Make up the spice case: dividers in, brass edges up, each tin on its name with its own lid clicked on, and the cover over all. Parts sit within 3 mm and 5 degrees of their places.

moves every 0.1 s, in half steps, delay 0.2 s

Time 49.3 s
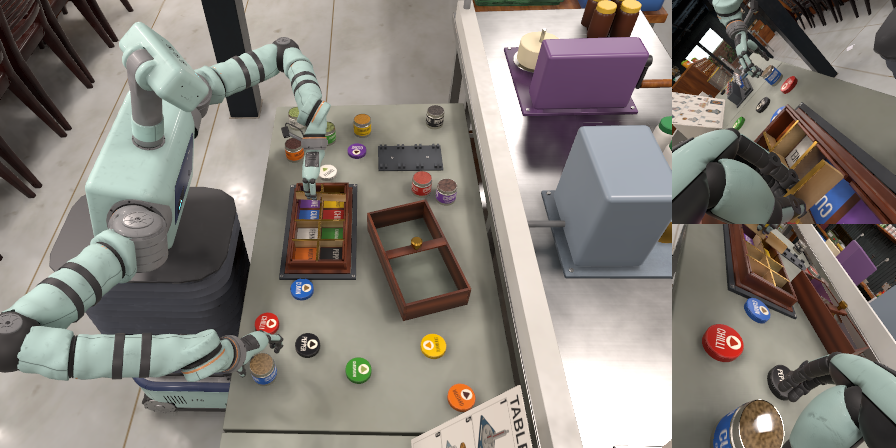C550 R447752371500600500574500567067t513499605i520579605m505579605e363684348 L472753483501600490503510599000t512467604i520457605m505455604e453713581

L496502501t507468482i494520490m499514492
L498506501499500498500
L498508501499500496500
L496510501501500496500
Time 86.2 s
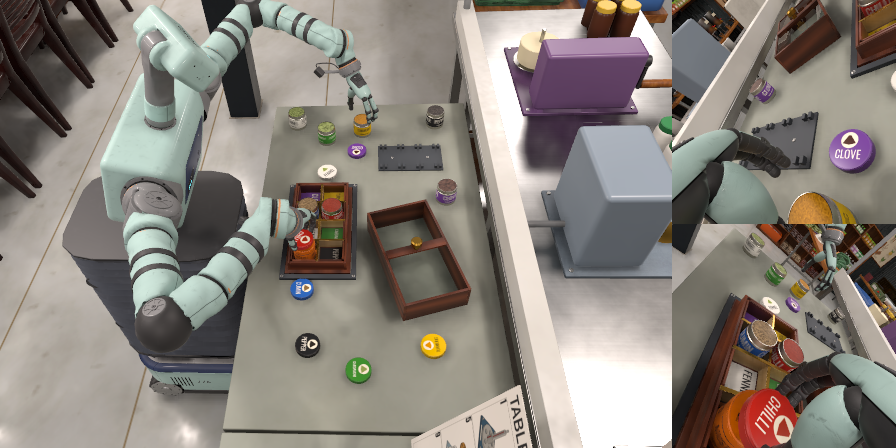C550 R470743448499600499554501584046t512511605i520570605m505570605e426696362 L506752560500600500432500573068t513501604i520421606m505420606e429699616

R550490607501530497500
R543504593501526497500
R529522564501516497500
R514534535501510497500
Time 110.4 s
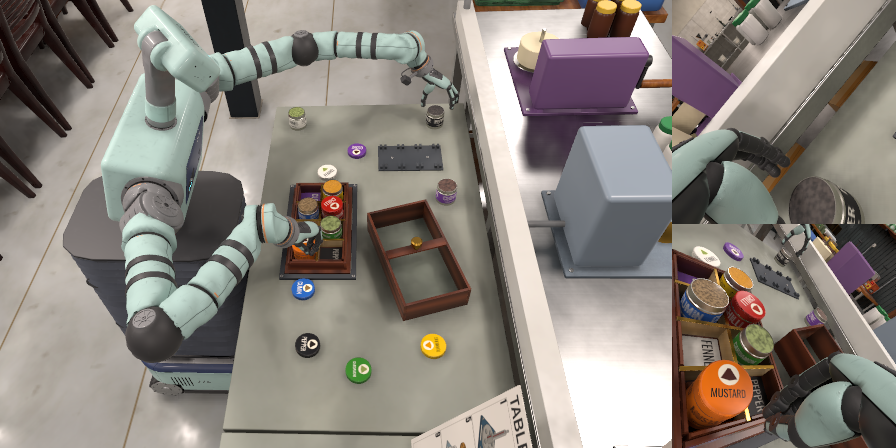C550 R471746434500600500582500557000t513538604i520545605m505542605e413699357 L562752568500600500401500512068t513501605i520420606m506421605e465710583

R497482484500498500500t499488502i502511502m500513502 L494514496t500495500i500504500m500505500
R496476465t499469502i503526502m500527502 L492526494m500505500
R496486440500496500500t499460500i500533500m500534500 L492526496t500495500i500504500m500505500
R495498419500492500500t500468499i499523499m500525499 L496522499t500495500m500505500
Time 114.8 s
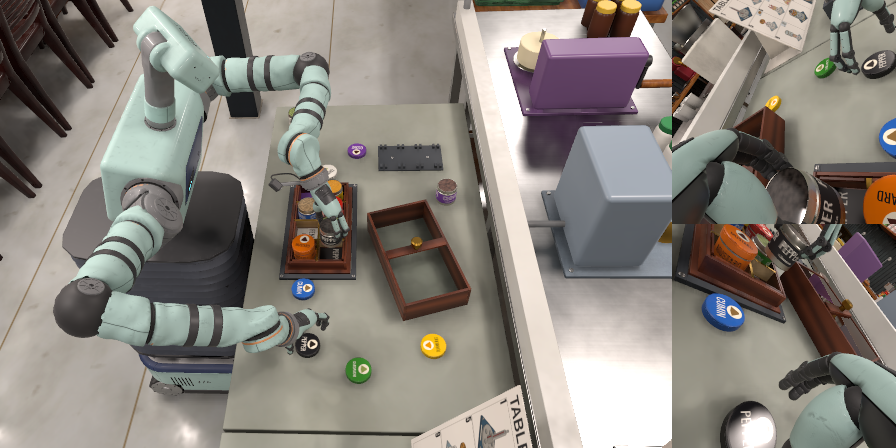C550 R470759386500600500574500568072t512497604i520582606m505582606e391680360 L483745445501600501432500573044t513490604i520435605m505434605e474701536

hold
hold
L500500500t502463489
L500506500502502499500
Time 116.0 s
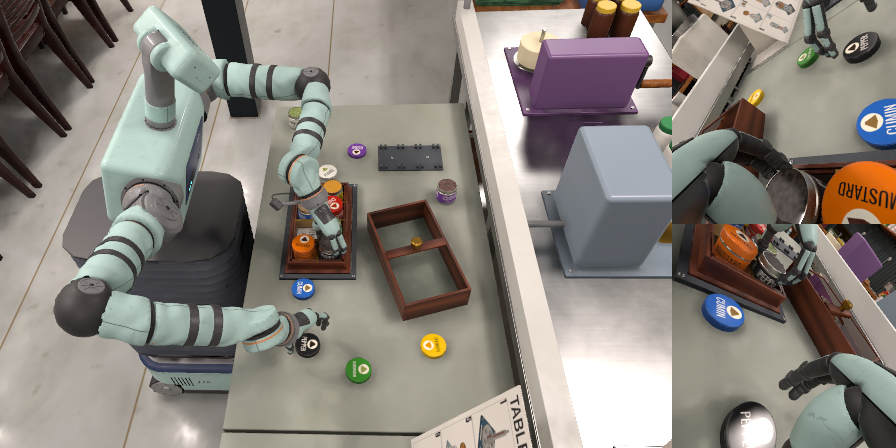C550 R470759386500600500574500568072t512497604i520582606m505582606e391680360 L483757444501600501433500574044t511490604i520435605m505434605e474708535

hold
hold
R499512503t500505500i500496500m500496500 Lt502480497i499510499m500510498
R499526503 Lt500499500i500500501m500501500
R499530503i500496500m500496500 Lt500501500i500499500m500499500
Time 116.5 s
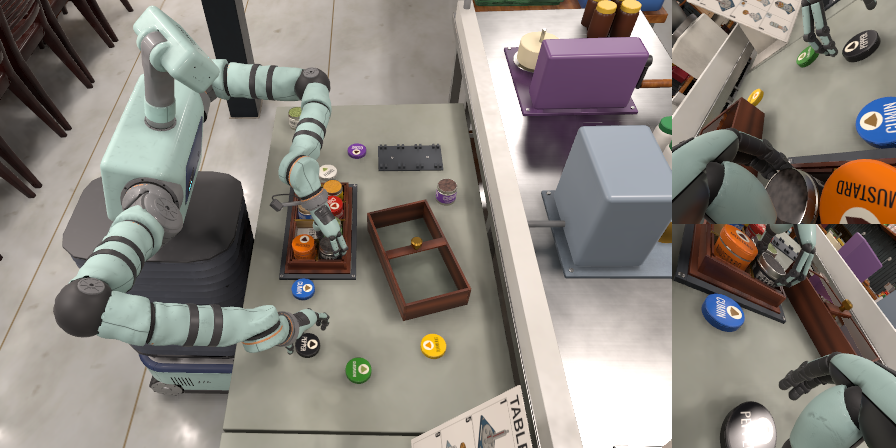C550 R470761386500600500574500568071t512497605i520581606m505582606e392680360 L483757444501600501433500574044t511491604i520435605m505433605e474708535

R499526503t500504500i500496500m501496500 Lt500501500i500499500m500499500
R498514501t500504500i500496500m501495500 L499496503t500501500i500498500m500498500
Rt500505500i500496500 L497492503t500502500i500497500m500498500
Rt500504500i500496500m500495500 L497476503t501507500i500492500m500492500
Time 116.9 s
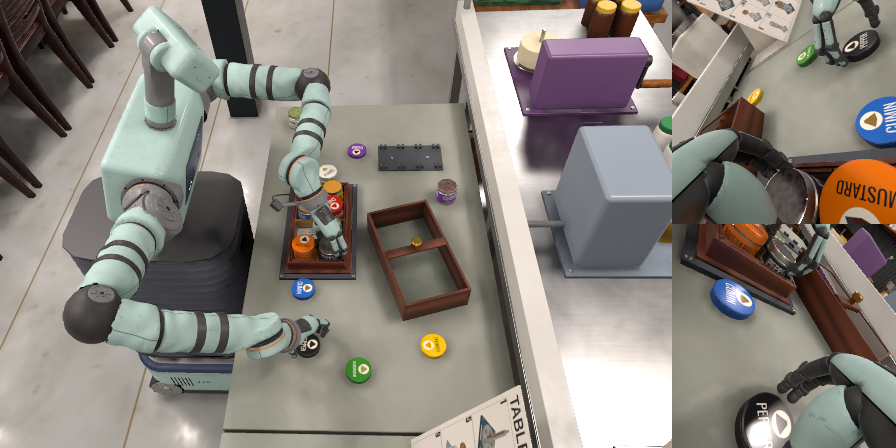C550 R470767386500600500574500568060t513503605i520575606m506576606e394683359 L483757444501600501433500574049t511493604i520433606m505431605e474708535

Rt500504500i500496500m500495500 L499458503500498500500t501509500i500489500m500488500
Rt500504500i500496500m500495500 L512452509500496500500t501507500m500491500
Rt500504500i500496500m500495500 L528456520500494500500t501503500m500496500
R499498503t500499500i500501500m500499500 L556462538500490500500t501500500
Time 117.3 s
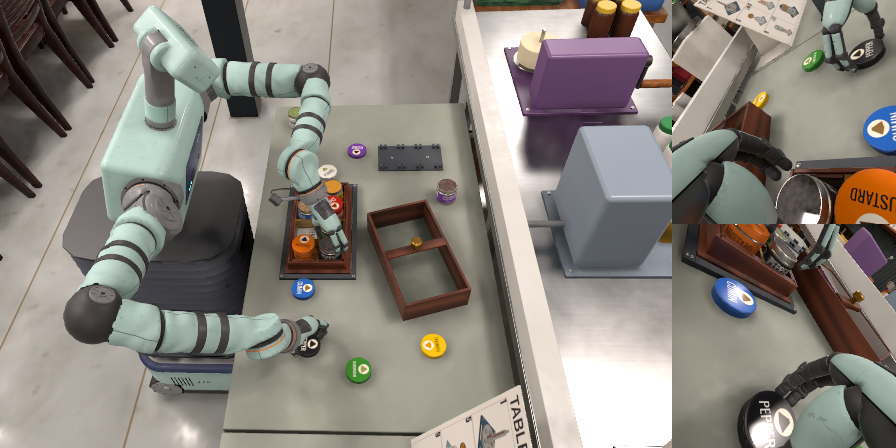C550 R470767386500600500574500568051t513507605i520571606m506571606e394683359 L484750444501600501432500573068t512501604i520422606m505421605e474703536

Rt501514499i500495500m500494499 L582470552500484500500
Rt502528495i499488499m499488497 L598478561500480500500t500499500
Rt503538490i499482497m499482495 L605484565500478500500
Ri498482497 L608488566499478498500
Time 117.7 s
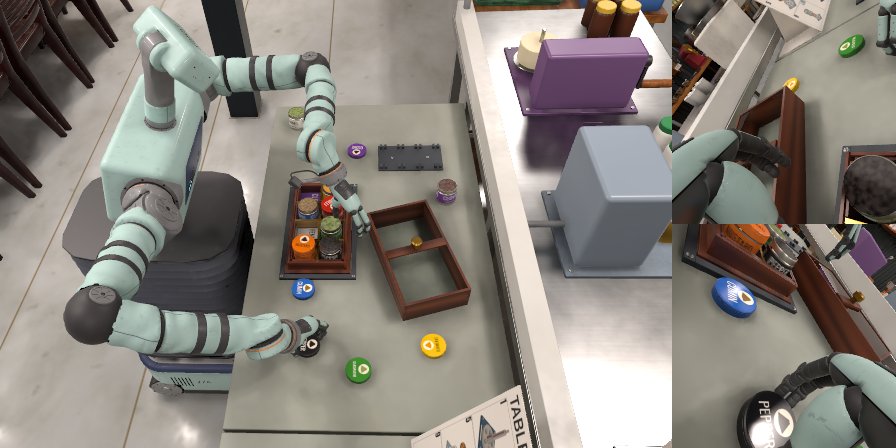C550 R470767386500600500574500568048t513509605i520570606m506569606e394683359 L501744455500600501424499565069t513501604i520421606m505420605e474701544

Rt503537489i498479496m500480494 L608492566499478498500
L607498569499478498500
L607502569499478498500
L606504567499478498500
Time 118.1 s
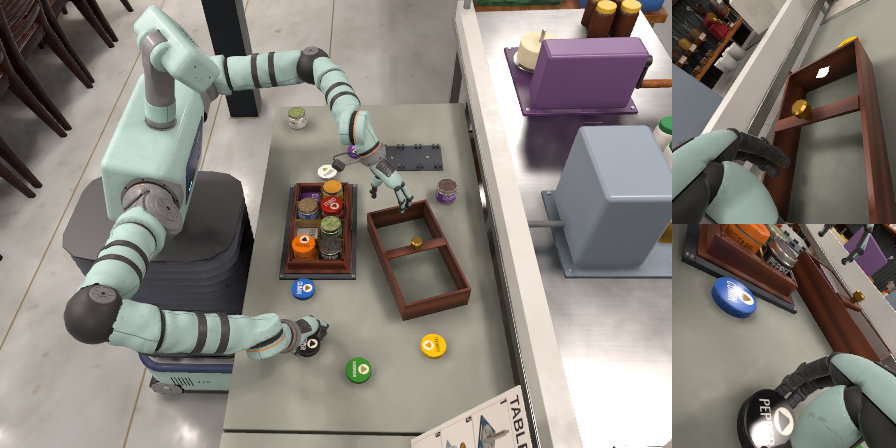C550 R470767386500600500574500568046t513510605i520569605m505569605e394683359 L525743469500600501414499551068t513501604i520421606m505420605e474702550

R499494503 L605510565499480498500
R500474513 L602518562499480498500
R503454527 L592526557499480498500
R508444552 L566532545501486496500
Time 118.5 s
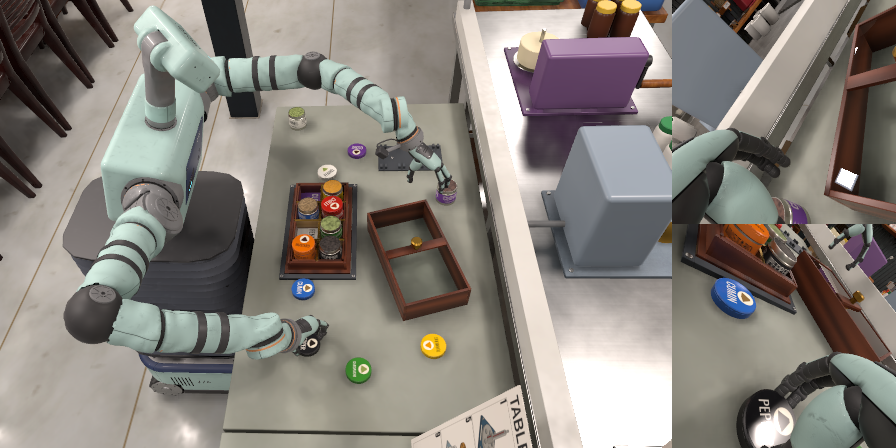C550 R470765387500600500574500568046t513510605i520569605m505569605e393682359 L549746483499600500407499537068t513501604i520421606m505420605e475706545

R514442578 L540534529501492496500
R517448591 L518520515
R518454595502500499500 L503506503501498497500
R519458597
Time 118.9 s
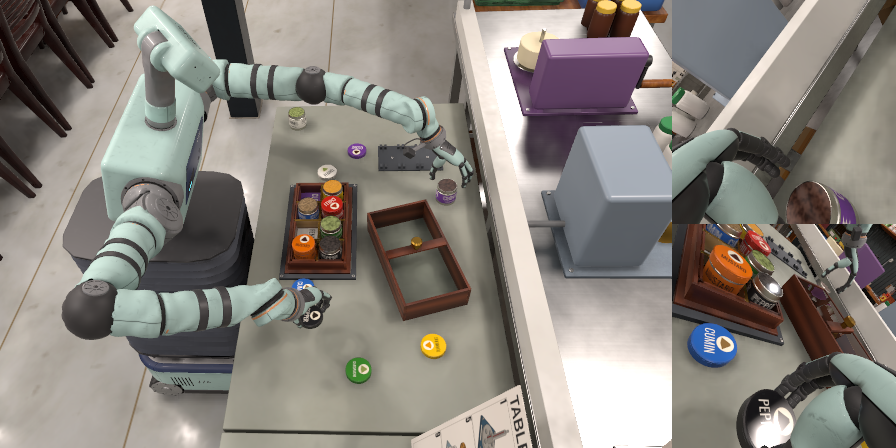C550 R474754402500600499573501568046t513510605i520569605m505568605e395682359 L560752491499600500405500530068t513501604i520421606m505420605e474709536

R520462599
R522466600e586562498
R522470600e599558510
R520480599 L495496504
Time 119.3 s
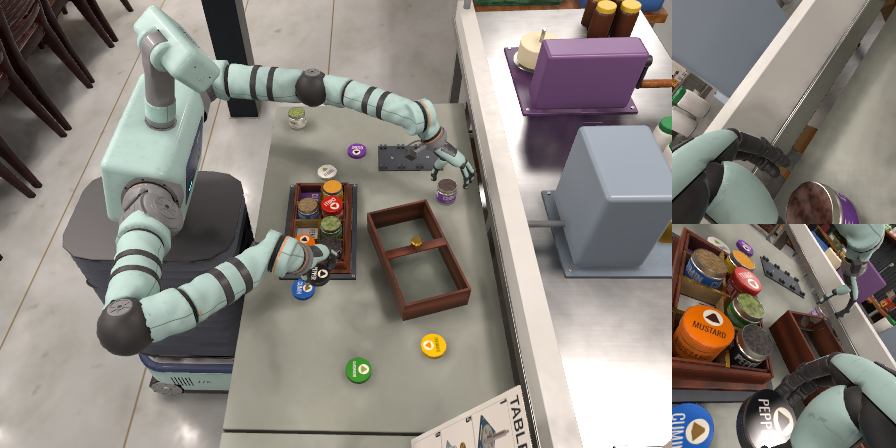C550 R478746424500600500574500568046t513510605i520569605m505568605e409694357 L560752490500600500405500530068t513501604i520421606m505420605e474709536

R516490590
R510504566
R504516543
R501512521
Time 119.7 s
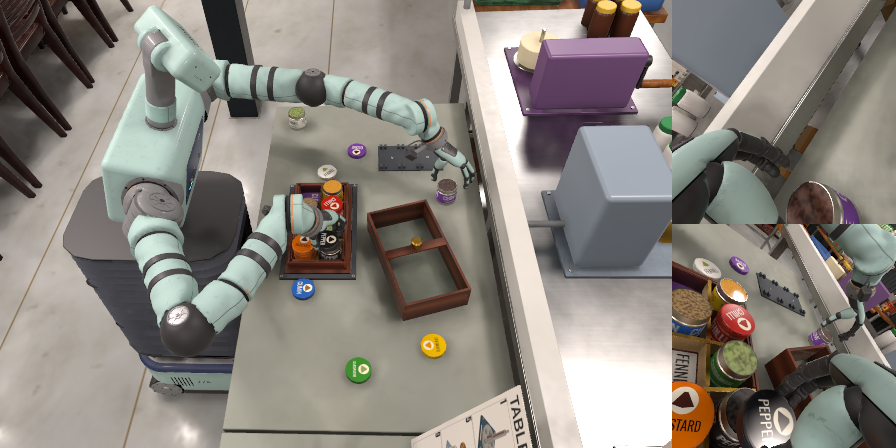C550 R483744442500600500574500568046t513510605i520569605m505568605e428704363 L560753490500600500405500530068t513501604i520421606m505420605e474709536

hold
hold
hold
hold
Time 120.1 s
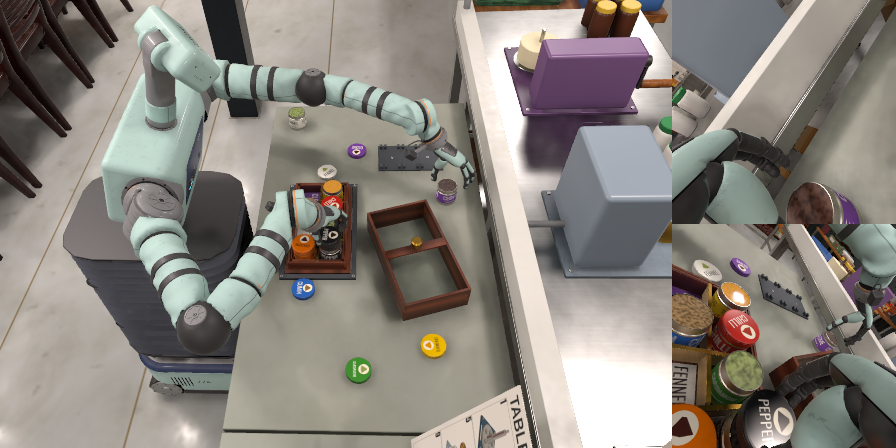C550 R483746445500600500574500568046t513510605i520569605m505568605e430706364 L560752490500600500405500530068t513501604i520421606m505420605e474709536

hold
L492496503
L489496504
hold
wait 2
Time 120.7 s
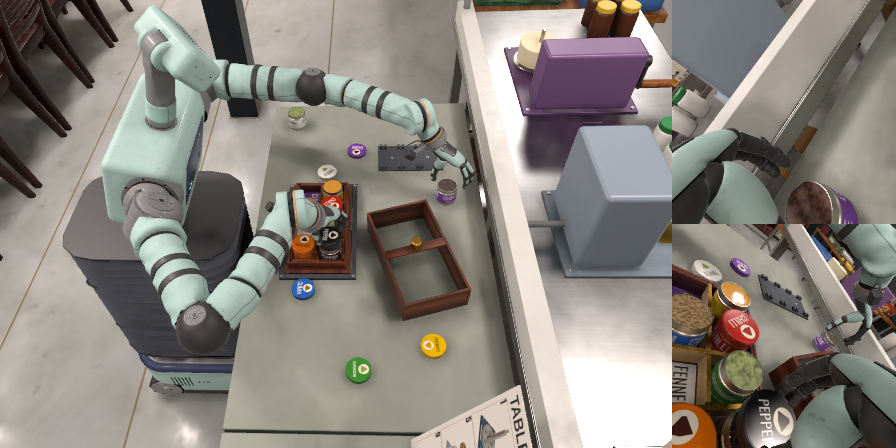C550 R483746445500600500574500568046t513510605i520569605m505568605e430706364 L559752490500600500405500530068t513501604i520421606m505420605e474709538

R500508500503500501500
R501518497503500503500
R500518500
R499516503
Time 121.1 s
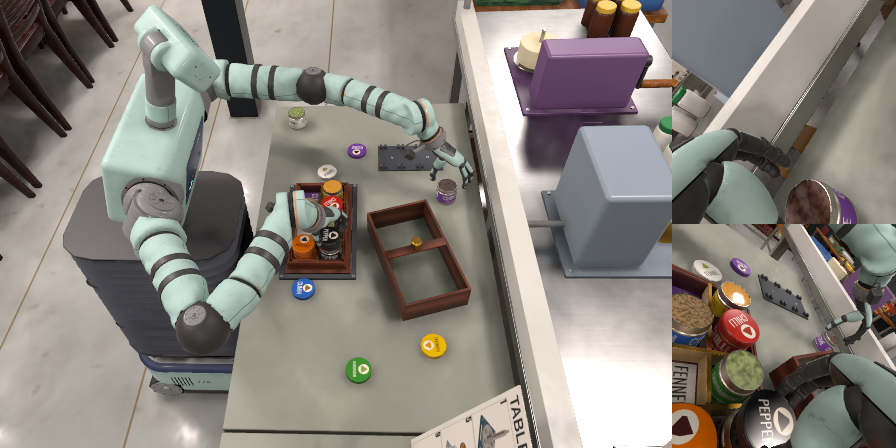C550 R483748444499600502574499568046t513510605i520569605m505568605e430707363 L559752490500600500405500530068t513501604i520421606m505420605e474709537

R499514503
R498514501
R498514501
R499514503500500500500
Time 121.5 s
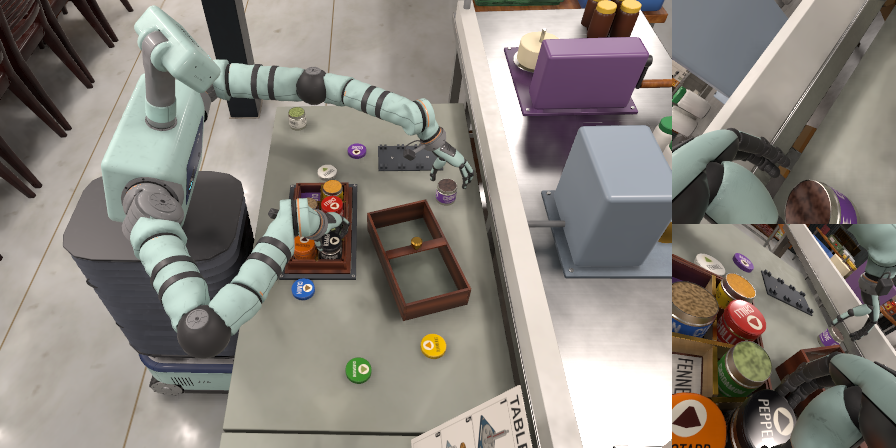C550 R483752444499600502574500568046t513510605i520569605m505568605e430709363 L559752490500600500405500530068t513501604i520421606m505420605e474709537

R497518503
R498522501t502538489m500482496
R498522501t504538489i498481497m499482496
R498516501
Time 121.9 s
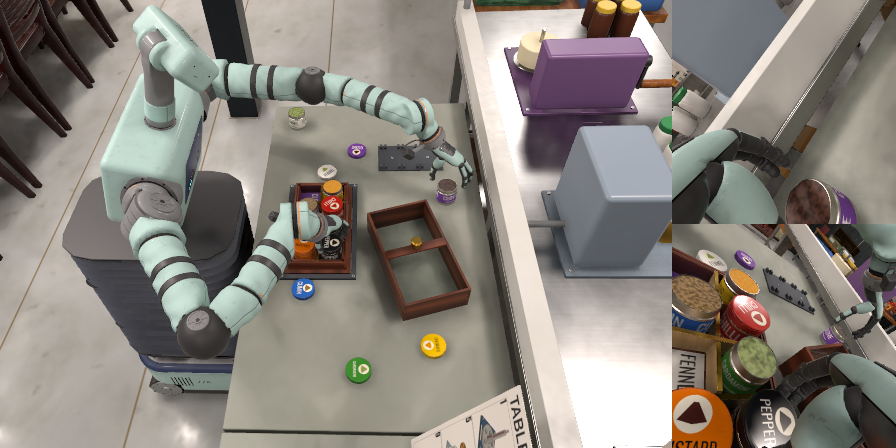C550 R483754444499600502574499568046t512509605i520568605m505568604e430710363 L559752490500600500405500530068t513501604i520421606m505420605e474709537

R498504501
R498494501
R498486501
R496478501
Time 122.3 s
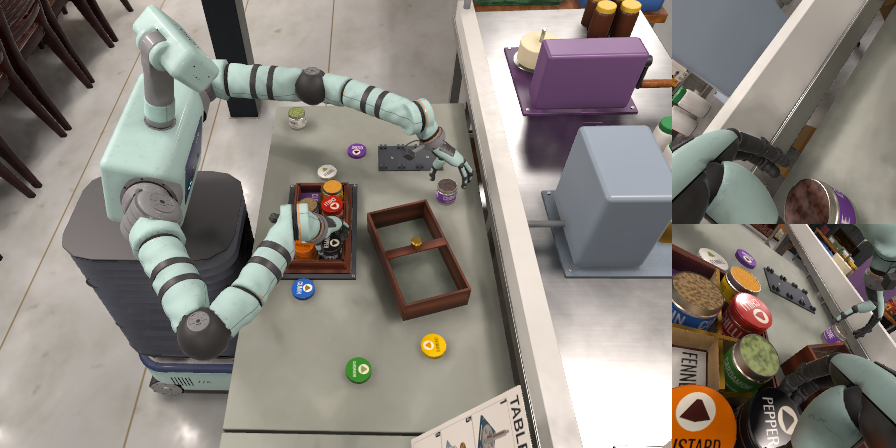C550 R483754444499600502573499568046t511509605i520569605m504568605e430710363 L559753490500600500405500530068t513501604i520421606m505420605e474709537

R494480502
hold
hold
hold
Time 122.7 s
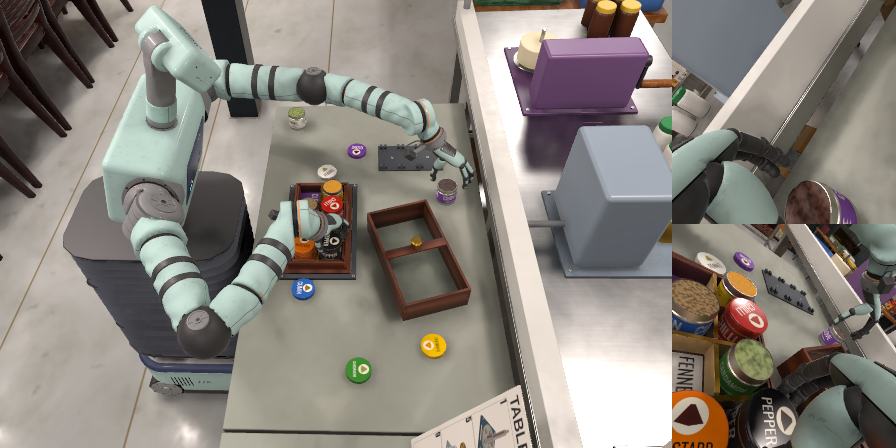C550 R483752444499600502574500568046t512510605i520569605m504568605e430709363 L559752490500600500405500530068t513501604i520421606m505420605e474709538

R501508502t502529493i499485498m501486496 L493512505t500497500i500501500m500502500
R501516502t500510499i500495500m500495499 L491526505t500495500i500503500m500505500
R499510503t500499500i500501500m500501500 L493530505t500495500
Rt500499500 L494524502t500495500i500503500m500505500
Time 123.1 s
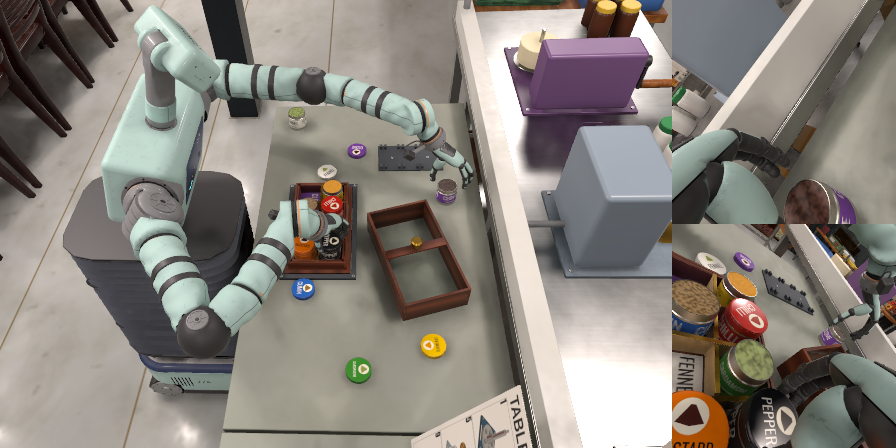C550 R483753444498600502574500568046t512509605i520569605m505568605e430710363 L559755490500600500405500530066t513500605i520421606m505421605e474711539

Rt500499500i500502500m500502500 L494514502t500495500i500503500m500505500
R499496503t500499500i500503500m500502500 Lt500495500i500503500m500505500
R499480503t500495500i500506500m500506500 Lt500496500i500503500m500505500
R498464501t501490499i500511500m500511500 Lt500496500i500503500m500505500
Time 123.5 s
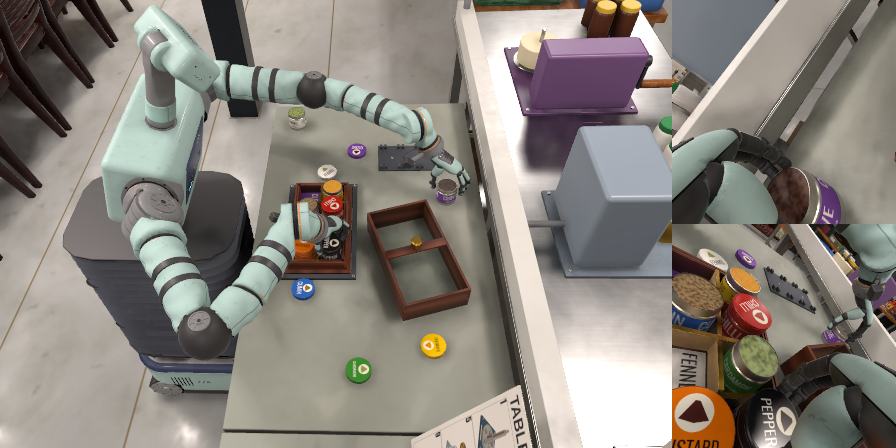C550 R483754444499600502574500568051t512506605i520571605m504570605e430710364 L559760490500600500405500530055t513494604i520425606m505428605e474713538

R492458496t501490500i500510500m501512500 Lt500496500i500504500m500505500
R485460488500502500500t501494500m501507500 Lt500501500m501500500
R476468473500508500500i500501500 Li500504500
R465480459500510500500t500501500 Li500504500
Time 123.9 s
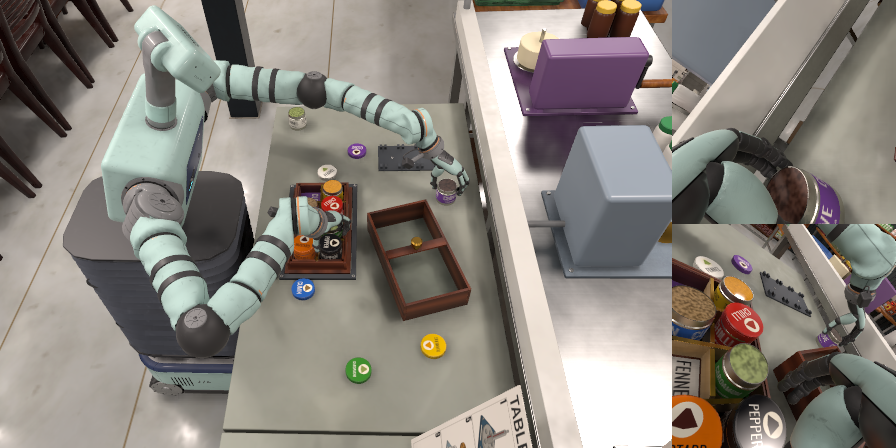C550 R483748443499600502574500568072t512497604i520582606m505581605e428705362 L559760490500600500405500530049t513491605i520429606m505431606e474713538

R454500446497512499500 Li500504500
R447522438497514499500 Li500505500
R448540442497514499500 Lt500492500i499503499m499504499
R455550450498512501500 Lt501477497i499509499m499511498
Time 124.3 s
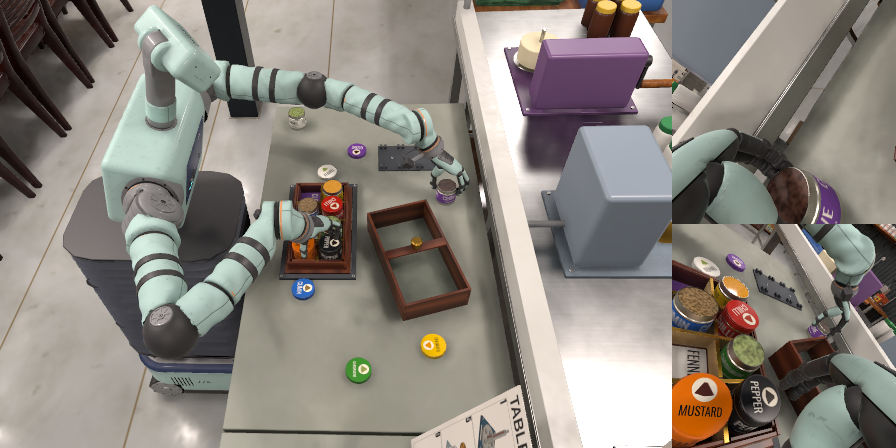C550 R475746433500600501579499561072t513497604i520582606m505582605e410695357 L559760490500600500405500530049t513493604i520433606m506430606e474713538

R472550467498508501500 Lt503464491i498515497m499517495
R484544484498504501500 L494494502t503463489i498518496m500517495
R492526494 L482480502500502500500t503463488i498520495m500520494e503486522
R496506499 L465462504500504500500t503464489
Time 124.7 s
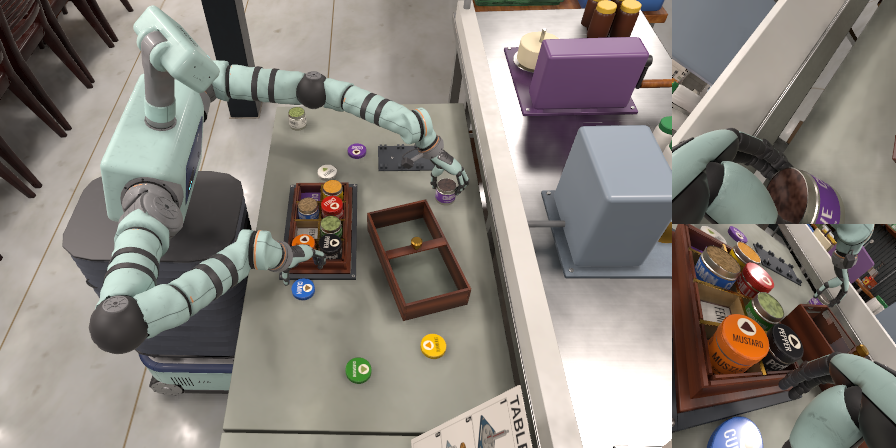C550 R467757423500600500584499555072t513497604i520582606m505582605e401690357 L558759490500600500405500530044t513489604i520433605m505432605e474713538

L434452506498510501500
L406450505498516501500
L392454506500518500500
L385458504501518502500
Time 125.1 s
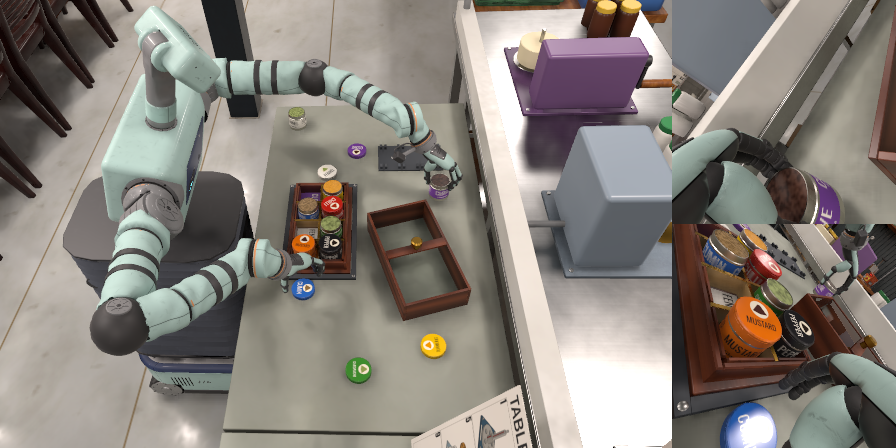C550 R466759423500600500584500555072t513497604i520582606m505582605e401690357 L548752490501600500406501535044t513490605i520434605m506433605e474708556

L381462504499520504500e483470565
L381466504499520504500
L379468504501520502500
L379470504501522504500
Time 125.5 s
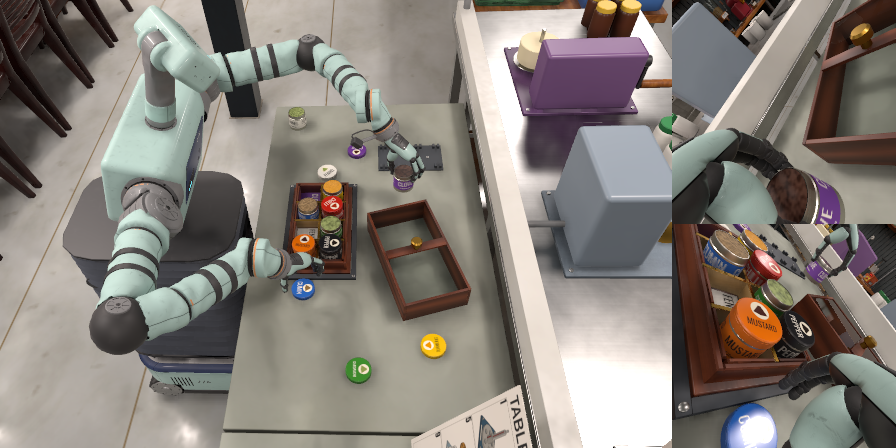C550 R466759423500600500584500555072t513497604i520582606m505582605e402690357 L524744491502600500412501548044t513490605i520434605m506433605e470701572

L379474504499522504500
L378480502499520503500
L378488502501520502500
L381496504501520504500
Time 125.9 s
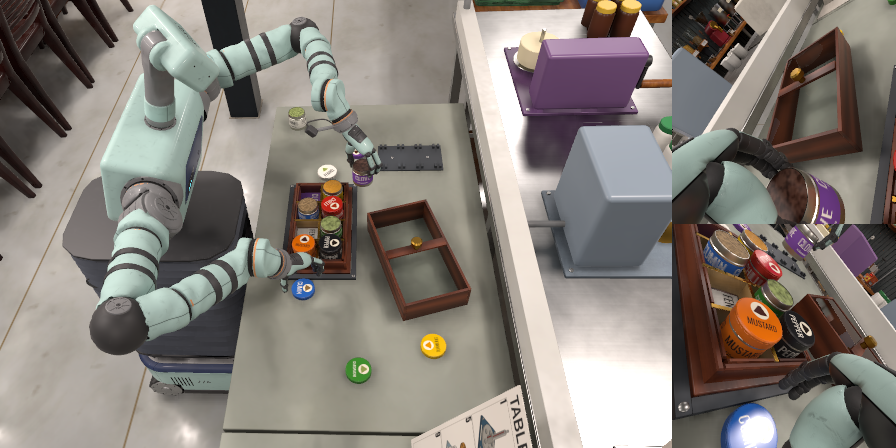C550 R466759423500600500584500555072t513497604i520582606m505582605e402690357 L497739491501600499421502561044t513490605i520434605m506433605e466696580

L398510504501518504500
L420526502501514502500
L448540501501508502500
L471544502501504502500
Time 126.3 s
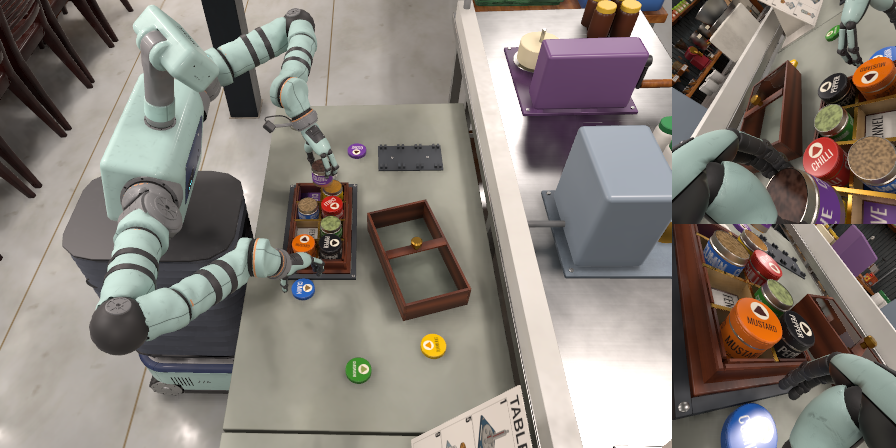C550 R466759423500600500584500555072t513497604i520582606m505582605e402690357 L474740491501600500430501571044t513490605i520434605m506433605e464695583

L485526501
L494506502499502503500
hold
L498496501500500500500
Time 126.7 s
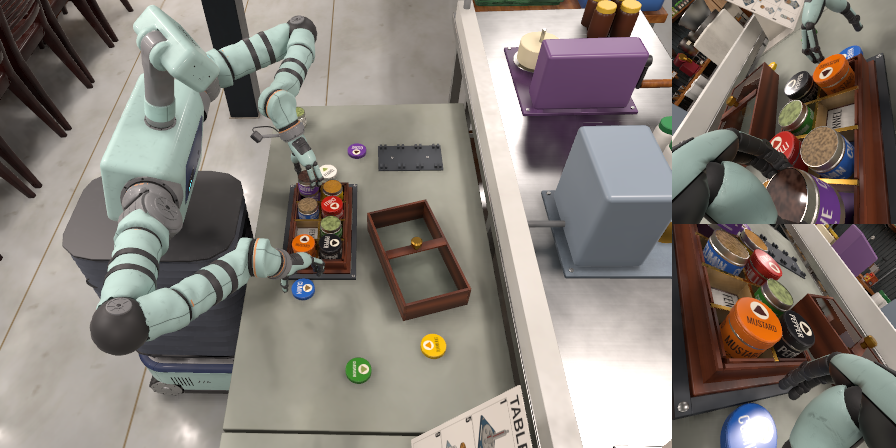C550 R466759423500600500584500555072t513497604i520582606m505582605e402690357 L469748491500600500432500573044t513490605i520434605m506433605e465699583

hold
hold
hold
hold
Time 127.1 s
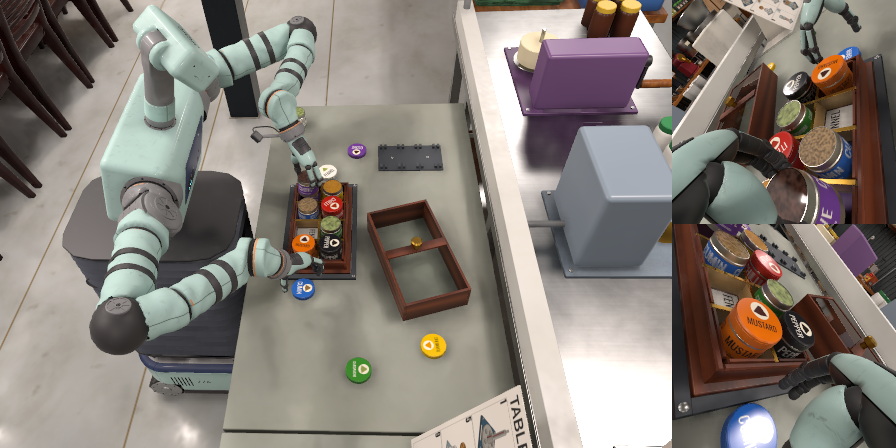C550 R466759423500600500584500555072t513497604i520582606m505582605e402690357 L469747491500600500432500574044t513490605i520434605m506433605e465699582

hold
L503498501
hold
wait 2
L496500499503500497500
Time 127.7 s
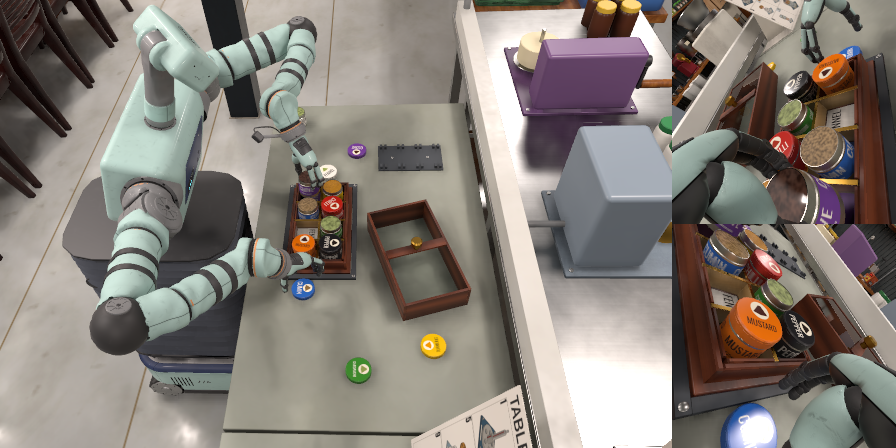C550 R466759423500600500584500555072t513497604i520582606m505582605e402690357 L469748491500600500432500574044t513490605i520434605m506433605e465700582

L495504498505500496500
L496510499
L498518501
L498526501
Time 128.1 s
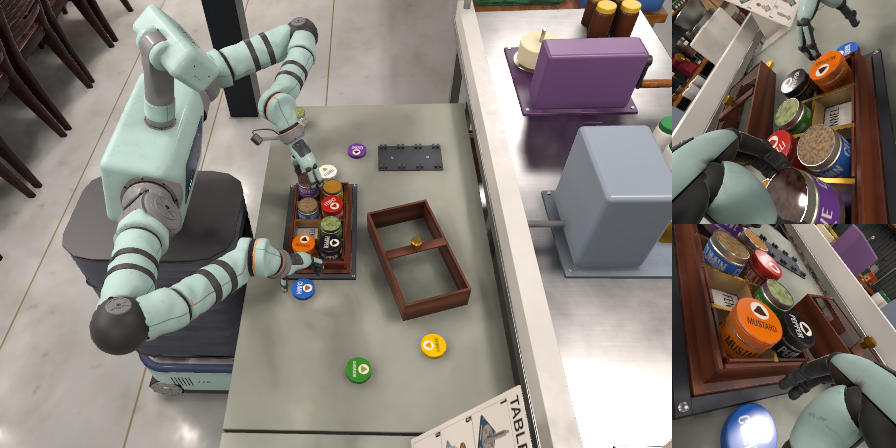C550 R466759423500600500584500555072t513497604i520582606m505582605e402690357 L469749491501600502432499574044t513490605i520434605m506433605e466700581

L499530503
L499524503
L496514501
L496506501
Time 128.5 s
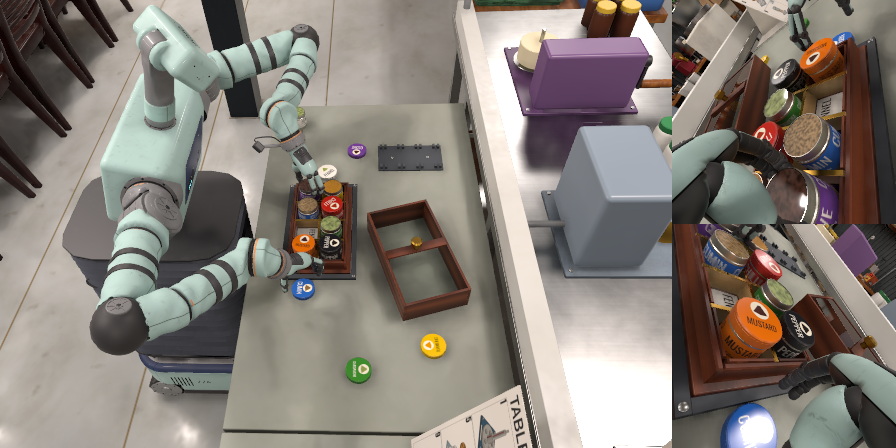C550 R466759423500600500584500555072t513497604i520582606m505582605e402690357 L469756491501600502432499574044t513490605i520434605m506433605e466705581

hold
hold
R500514500500502500500t500505500i500496500m500495500 Lt501480497i499510499m500510498
R500528500 L498498501t501500500i500501500m500501500
R500530500t500505500i500496500m500495500 L498496501t500501500i500499500m500499500
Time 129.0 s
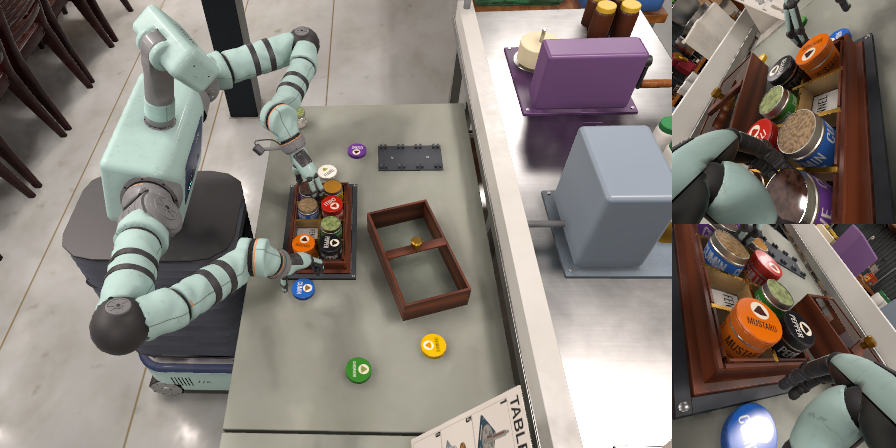C550 R466760423500600500584500554072t513497604i520582606m505582605e402691357 L469757491502600502432499574044t513490605i520434605m506433605e466706581

R498526501t500505500i500496500m500495500 Lt500501500i500498500m500498500
R497514503t500505500i500496500m500495500 Lt500501500i500498500m500498500
R496506501t500505500i500496500m500495500 L499494503t500501500i500497500m500497500
Rt500505500i500495500m500495500 L501478502t500507499i500492500m500492500
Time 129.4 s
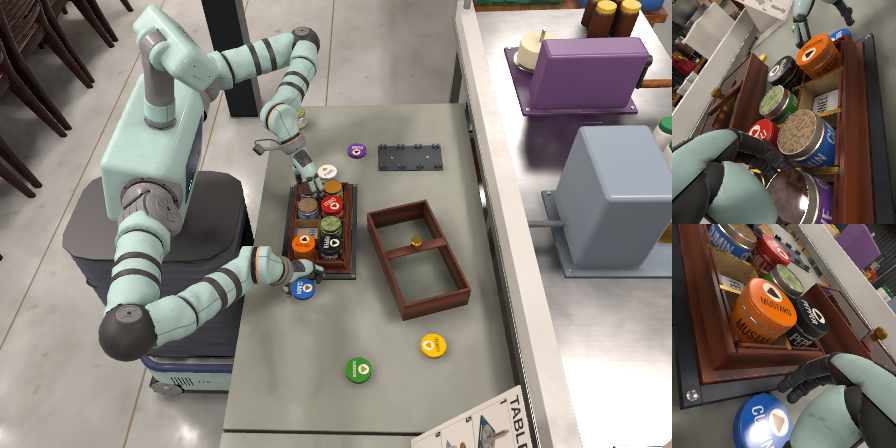C550 R467766423500600501584499554060t513503604i520577605m505575605e404695356 L469756491502600502432499574049t513493605i521432605m506431605e467706580

Rt500504500i500494500m500495500 L501460502t500509500i500489500m500489500
Rt500504500m500495500 L500454513t500507500i500492500m500492500
Rt500499500i500494500m500500499 L504456530500502500500m500497500
Ri500493501m500501500 L508462561500504500500
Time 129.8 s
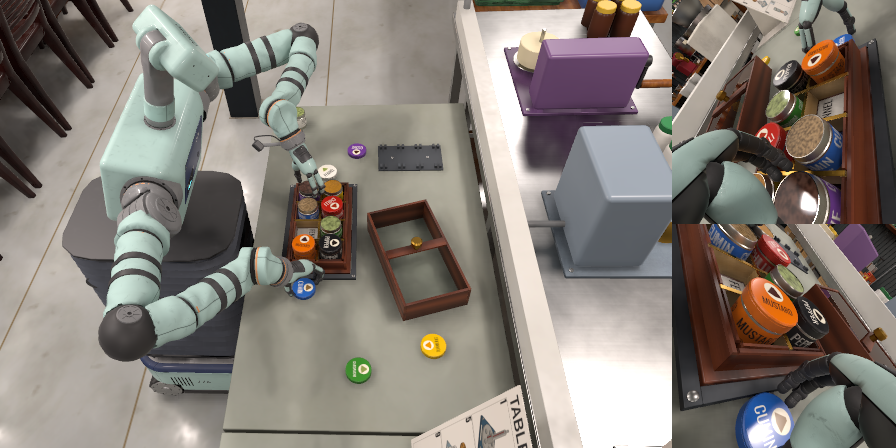C550 R467766423501600501584499554053t513508604i520576605m505570605e404695356 L469751491502600502432500574065t512500604i521423605m506422605e465701582

L510470590500506500500t500499500
L508478609500506500500
Ri500494500 L505484619501508502500
R496506499 L499492623501508502500
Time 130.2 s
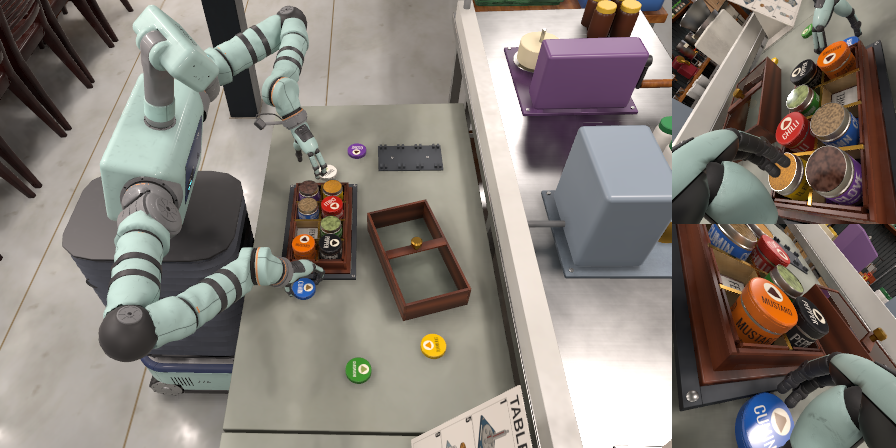C550 R467766423501600501584498554054t513507604i520576605m505571605e404695356 L471744507502600501435500576068t512501605i521421605m506421605e450696601

L490496624501506502500
Ri500493500 L483500622501506502500
R496500499 L476502620501508502500
R496476501 L469508619501508502500
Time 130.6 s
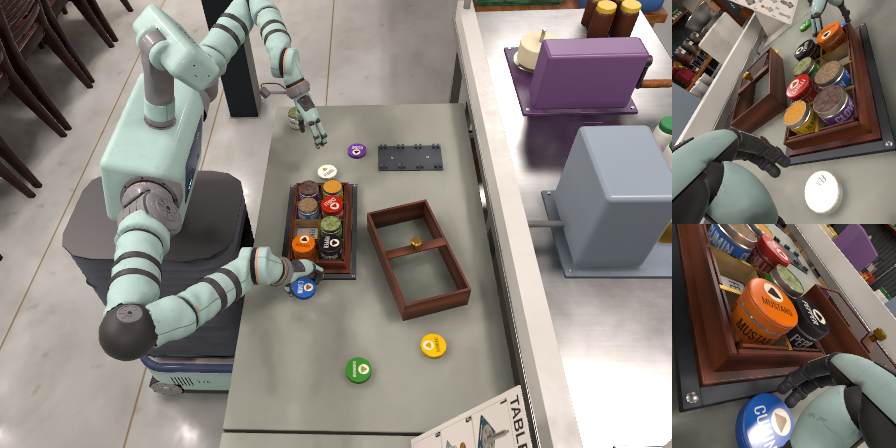C550 R467766423501600501584498554054t513506604i519576605m505571605e404695356 L470743534501600501439500579067t512500605i521421605m506421605e418688617

R499448504i501493501 L464512616499506503500e381466493
R509422520498498501500i501494501 L460518611499506503500
R518412540500496500500i500495500 L460526599501506502500
R528422562500492500500i500495500 L468534573
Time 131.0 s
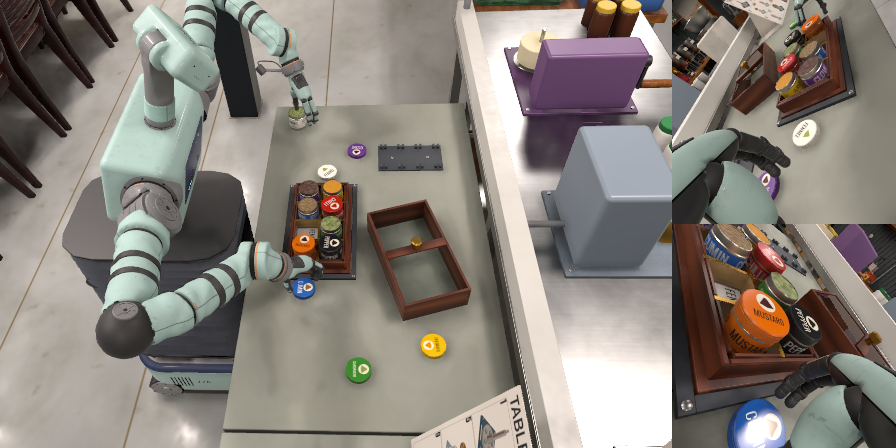C550 R467759424500600500584500554050t513507604i520568605m505571605e403692357 L463745559501600500443501582067t512500605i521421605m506421605e390680616

R532438580500492500500i500494500e605552516 L480536545501502502500
R527456595500492500500i500495500e621548532 L491522522501502502500
R517472604500490500500i500494500
R503484607500490500500i500494500 L496498501
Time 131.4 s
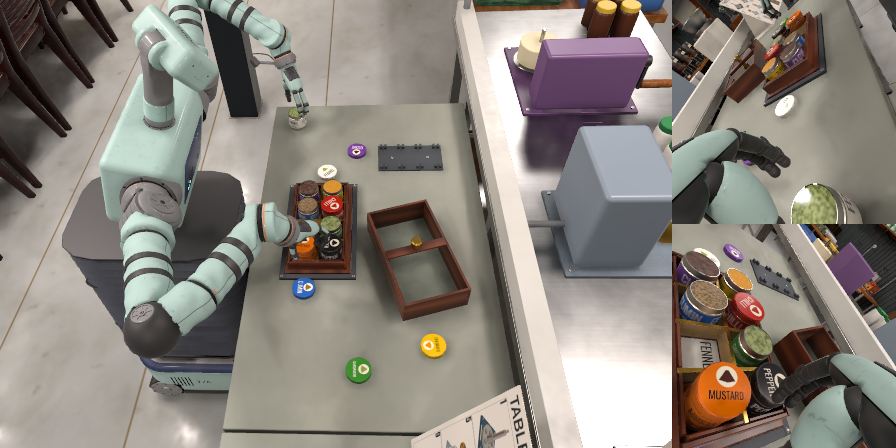C550 R473743439500600500581500558047t513507605i520561606m505571605e423700361 L458752573500600499446501584067t512500605i521421605m506421605e384680615

R491492607501490497500i500494500
R477502605501490497500i500494500
R470512595502490499500i500494500
R473522569502492499500i500494500
